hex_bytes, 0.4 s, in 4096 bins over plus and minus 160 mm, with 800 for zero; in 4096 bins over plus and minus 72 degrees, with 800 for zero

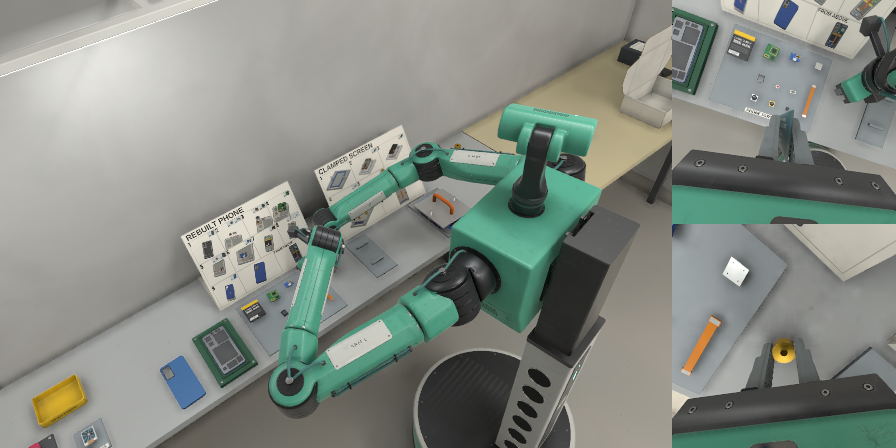R -135 1333 1121, 1 100 0, 12 0 99, 25. L -176 1122 923, -29 91 29, 71 0 71, 11. Base. Camera 1357, -7 71 70, 100 9 0

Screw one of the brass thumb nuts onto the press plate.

5DA9A36D48058075F9FF27FF7FC801800800800E91800800800
